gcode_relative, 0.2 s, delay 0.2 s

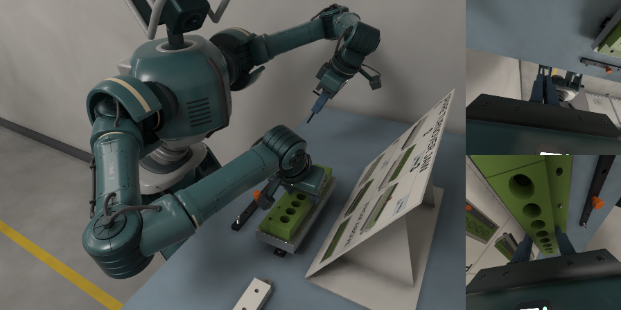R 405 -67 83, 0 50 -87, -100 0 0, 45. L 331 179 171, -43 1 -90, 0 -100 -1, 5. Base. Camera 629 -627 586, -49 68 -55, 83 55 -6

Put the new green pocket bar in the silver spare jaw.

T1 G91 G1 X-0.1 Y0.1 Z1.8 A0.0 B-0.3 C0.0 S34.8
T2 G91 G1 X0.0 Y0.0 Z0.0 A0.0 B0.0 C0.0 S0.0
